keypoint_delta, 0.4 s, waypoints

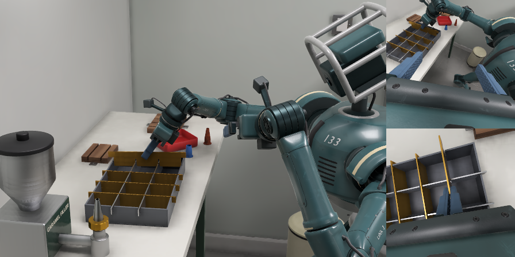R -136 634 1513, -55 83 6, 12 0 99, 2. L 136 419 1131, -16 45 88, 99 5 16, 110. Base. Camera 713, 0 34 94, 100 -1 0

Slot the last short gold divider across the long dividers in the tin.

R497509500501500505500500496 L500500500 B500500500
